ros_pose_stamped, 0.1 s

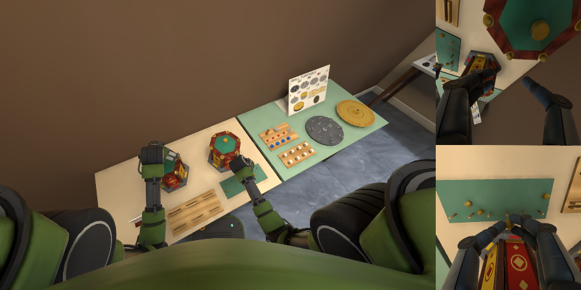R 401 -167 920, -2 6 -100, -47 88 6, 5, tips 0 -12 145, 12 10 146, -12 11 146. L 478 220 1099, 32 -27 -91, 64 77 0, 46, tips 0 32 146, 12 -31 146, -12 -31 147. Base. Head -3 60. Camera 98 -4 1823, 50 -3 -87, -5 -100 0
right_pose: {position: {x: 0.4015, y: -0.1671, z: 0.9196}, orientation: {x: 0.242, y: -0.970, z: -0.033, w: 0.003}}
right_gripper: {position: 0.0052}
right_thumb: {thumb_x: 0.0000, thumb_y: -0.0121, thumb_z: 0.1449}
right_index: {index_x: 0.0115, index_y: 0.0099, index_z: 0.1463}
right_middle: {middle_x: -0.0115, middle_y: 0.0106, middle_z: 0.1463}
left_pose: {position: {x: 0.4785, y: 0.2197, z: 1.0991}, orientation: {x: 0.333, y: 0.918, z: -0.075, w: 0.202}}
left_gripper: {position: 0.0459}
left_thumb: {thumb_x: 0.0000, thumb_y: 0.0321, thumb_z: 0.1458}
left_index: {index_x: 0.0115, index_y: -0.0308, index_z: 0.1464}
left_middle: {middle_x: -0.0115, middle_y: -0.0311, middle_z: 0.1465}
base: {forward: 0.0000, left: 0.0000, turn_left: 0.000}
head: {pan: -0.054, tilt: 1.049}

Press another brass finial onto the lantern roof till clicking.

right_pose: {position: {x: 0.4218, y: -0.1424, z: 0.9856}, orientation: {x: 0.255, y: -0.966, z: -0.034, w: 0.008}}
right_gripper: {position: 0.0000}
right_thumb: {thumb_x: 0.0000, thumb_y: -0.0040, thumb_z: 0.1420}
right_index: {index_x: 0.0115, index_y: 0.0040, index_z: 0.1439}
right_middle: {middle_x: -0.0115, middle_y: 0.0044, middle_z: 0.1442}
left_pose: {position: {x: 0.4791, y: 0.2198, z: 1.0989}, orientation: {x: 0.333, y: 0.918, z: -0.075, w: 0.202}}
left_gripper: {position: 0.0463}
left_thumb: {thumb_x: 0.0000, thumb_y: 0.0320, thumb_z: 0.1459}
left_index: {index_x: 0.0115, index_y: -0.0309, index_z: 0.1464}
left_middle: {middle_x: -0.0115, middle_y: -0.0317, middle_z: 0.1460}
base: {forward: -0.0001, left: 0.0000, turn_left: 0.000}
